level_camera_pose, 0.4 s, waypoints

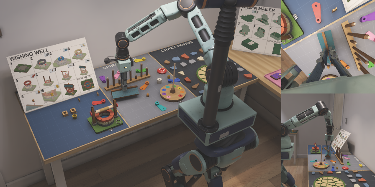R -89 1079 1428, 1 100 0, -31 0 95, 8. Base. Camera 1957, 0 62 78, 100 0 0
R478770607501600500469500595008 B500500500

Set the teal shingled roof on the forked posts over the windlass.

R466743581501600500459500591000
